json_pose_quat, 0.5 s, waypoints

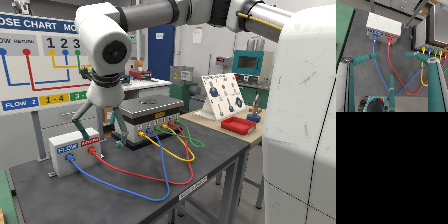R 508 116 181, 48 -9 -87, -17 -99 1, 90, tips 0 -51 200, 44 26 200, -45 26 200. Base. Camera -15 268 429, 77 -55 -32, -57 -82 4
{"arm": {"position": [0.508, 0.116, 0.181], "rotation": [0.027, 0.964, -0.082, 0.253], "gripper": 0.090, "thumb": [0.000, -0.051, 0.200], "index": [0.044, 0.026, 0.200], "middle": [-0.045, 0.026, 0.200]}, "base": [0.000, 0.000, 0.000]}

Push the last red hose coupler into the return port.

{"arm": {"position": [0.501, 0.114, 0.187], "rotation": [0.030, 0.964, -0.082, 0.251], "middle": [-0.046, 0.026, 0.199]}}
